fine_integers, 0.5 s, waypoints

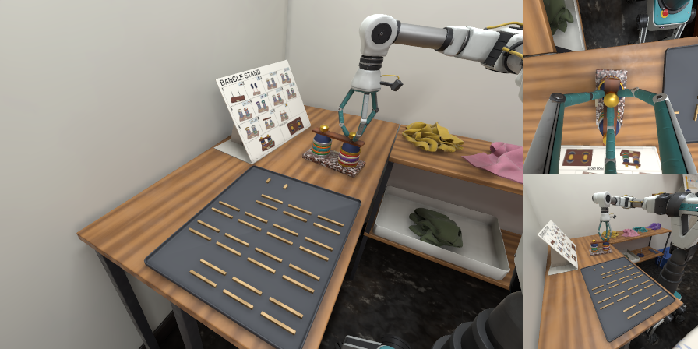R 409 -414 124, 0 0 -100, 58 82 0, 29, tips 0 -20 198, 19 11 199, -18 10 199. Camera 270 389 485, 42 -71 -56, -85 -52 1
40855,-41382,12364,-9545,-29919,6,2859,0,-2007,19810,1861,1063,19858,-1806,989,19898

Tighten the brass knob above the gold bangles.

40988,-41328,12392,10847,-29464,48,3192,0,-2183,19811,2002,1112,19861,-2003,1111,19898
